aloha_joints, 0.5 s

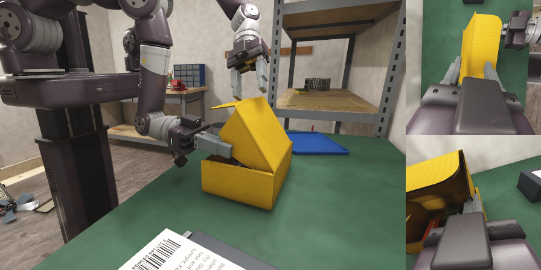R joints -22 52 44 94 29 -90 6, 526 -116 968, 98 -13 -15, -13 -99 -2, 2. L joints -7 38 5 99 -117 -36 33, 535 11 1075, 22 -56 -80, -94 10 -33, 54. Torso joints 803. Base. Camera 664 -504 1126, -43 86 -29, 90 44 -2
[-0.126, 0.666, 0.079, 1.726, -2.037, -0.633, 0.581, 0.57, -0.387, 0.902, 0.770, 1.645, 0.511, -1.579, 0.110, 0.02, 0.803, 0.000, 0.000, 0.000]

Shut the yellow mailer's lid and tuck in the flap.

[-0.124, 0.740, 0.133, 1.666, -1.894, -0.595, 0.403, 0.38, -0.385, 0.895, 0.770, 1.651, 0.504, -1.575, 0.116, 0.00, 0.803, 0.000, 0.000, 0.000]
